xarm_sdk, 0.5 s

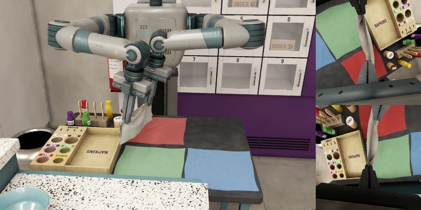R 640 -97 184, -8 -19 -98, 40 89 -20, 2. L 482 -24 182, -9 -18 -98, -40 -90 20, 2. Base. Camera 1724 40 731, -91 -2 -41, -2 100 -1
right.set_servo_cartesian([639.5, -97.0, 184.1, -168.2, 0.3, 155.9])
right.set_gripper_position(16)
left.set_servo_cartesian([482.2, -24.2, 181.9, 168.5, 0.3, -24.0])
left.set_gripper_position(16)
base.move(0.0, 0.0, 0.0)

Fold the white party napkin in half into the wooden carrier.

right.set_servo_cartesian([661.7, -167.0, 181.8, -164.4, 0.0, 166.9])
right.set_gripper_position(0)
left.set_servo_cartesian([494.6, -126.9, 179.7, 164.7, 0.0, -12.5])
left.set_gripper_position(33)
base.move(-0.1, 0.0, 0.0)
